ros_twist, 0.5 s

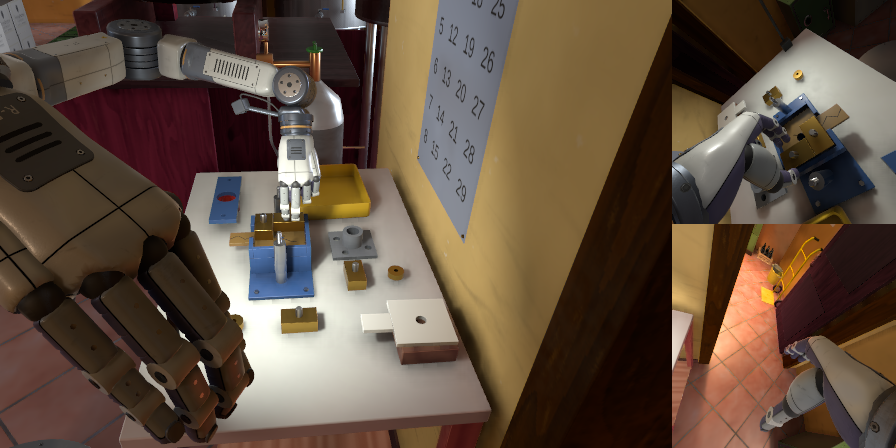R 623 -35 399, 0 0 -100, 100 0 0, 96, tips 15 -12 123, 21 106 124, 4 106 125, -13 107 122, -28 104 102. L 413 544 107, -8 14 -99, -47 87 16, 42, tips 15 -19 125, 24 -75 125, 6 -75 125, -10 -40 66, -21 -39 60. Base. Camera 785 -161 598, -30 77 -56, 92 38 3

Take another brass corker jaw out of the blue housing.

right_twist: {linear: {x: 0.000, y: 0.000, z: 0.000}, angular: {x: 0.00, y: 0.00, z: 0.00}}
right_gripper: {position: 0.096}
right_thumb: {thumb_x: 0.000, thumb_y: 0.000, thumb_z: 0.000}
right_index: {index_x: 0.000, index_y: 0.000, index_z: 0.000}
right_middle: {middle_x: 0.000, middle_y: 0.000, middle_z: 0.000}
right_ring: {ring_x: 0.000, ring_y: 0.000, ring_z: 0.000}
right_little: {little_x: 0.000, little_y: 0.000, little_z: 0.000}
left_twist: {linear: {x: 0.000, y: 0.001, z: -0.050}, angular: {x: 0.00, y: 0.00, z: 0.00}}
left_gripper: {position: 0.031}
left_thumb: {thumb_x: 0.000, thumb_y: -0.012, thumb_z: 0.000}
left_index: {index_x: 0.000, index_y: 0.009, index_z: 0.000}
left_middle: {middle_x: 0.000, middle_y: 0.011, middle_z: -0.001}
left_ring: {ring_x: 0.000, ring_y: 0.000, ring_z: 0.000}
left_little: {little_x: 0.000, little_y: 0.000, little_z: 0.000}
cmd_vel: {linear: {x: 0.000, y: 0.000}, angular: {z: 0.000}}
